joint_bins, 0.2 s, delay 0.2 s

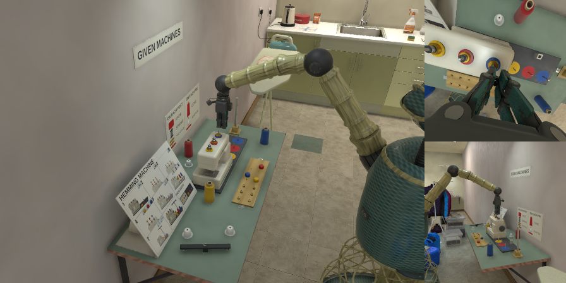R joints 147 13 -30 83 8 -62 -11, 737 -602 1035, 0 0 -100, -41 -91 0, 10. Torso joints 509. Base. Camera 921 979 1933, -7 -84 -54, -100 7 2

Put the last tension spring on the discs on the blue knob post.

127 128 128 127 128 128 128 0 128 128 128 128
